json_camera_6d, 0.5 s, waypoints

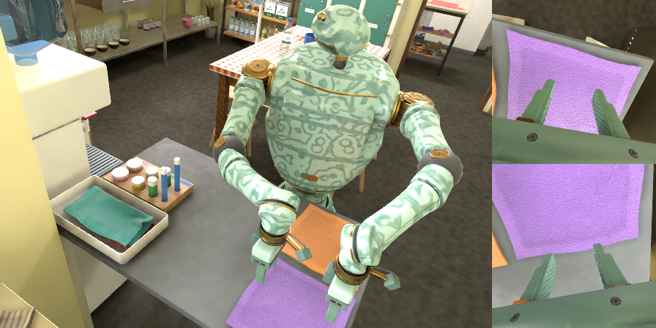R 50 260 881, -10 81 58, -50 46 -73, 50. L 202 324 817, -10 81 58, -49 46 -74, 50. Base. Camera 816, 11 -81 -58
{"right": {"position": [0.050, 0.260, 0.881], "rotation": [0.858, 0.366, -0.361, -0.505, 0.465, -0.727], "gripper": 0.050}, "left": {"position": [0.202, 0.324, 0.817], "rotation": [0.864, 0.362, -0.351, -0.493, 0.463, -0.737], "gripper": 0.050}, "base": [0.000, 0.000, 0.000]}

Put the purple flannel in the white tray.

{"right": {"position": [0.043, 0.326, 0.931], "rotation": [0.859, 0.365, -0.359, -0.503, 0.466, -0.728], "gripper": 0.050}, "left": {"position": [0.195, 0.392, 0.864], "rotation": [0.864, 0.362, -0.349, -0.493, 0.471, -0.732], "gripper": 0.050}, "base": [0.000, 0.000, 0.000]}
